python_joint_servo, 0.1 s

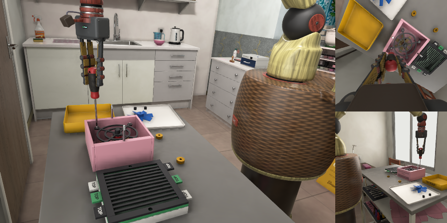R joints -10 31 25 70 1 54 133, 709 125 239, 0 1 -100, -84 55 1, 29. Torso joints 366. Camera 510 848 434, -4 -93 -37, -100 2 7
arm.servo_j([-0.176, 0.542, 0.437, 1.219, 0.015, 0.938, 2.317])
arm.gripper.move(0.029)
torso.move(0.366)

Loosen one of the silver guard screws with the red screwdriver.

arm.servo_j([-0.178, 0.542, 0.442, 1.222, 0.008, 0.925, 1.808])
arm.gripper.move(0.021)
